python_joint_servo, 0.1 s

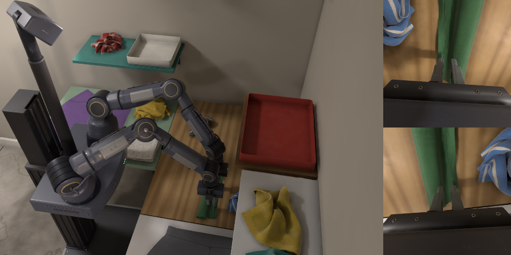R joints -40 91 -58 62 -129 -55 87, 591 -22 798, 4 0 -100, 100 -6 4, 14. L joints 3 74 19 66 -51 53 -55, 598 95 799, 4 0 -100, -100 6 -4, 13. Torso joints 569. Base. Camera 681 -927 2154, -13 70 -70, 99 16 -2
right.servo_j([-0.702, 1.584, -1.009, 1.076, -2.245, -0.963, 1.526])
right.gripper.move(0.014)
left.servo_j([0.045, 1.286, 0.326, 1.147, -0.882, 0.920, -0.964])
left.gripper.move(0.013)
torso.move(0.569)
base.move(0.000, 0.000, 0.000)

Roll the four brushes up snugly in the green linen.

right.servo_j([-0.684, 1.608, -1.012, 1.029, -2.246, -0.974, 1.548])
right.gripper.move(0.005)
left.servo_j([0.052, 1.305, 0.324, 1.123, -0.882, 0.921, -0.981])
left.gripper.move(0.008)
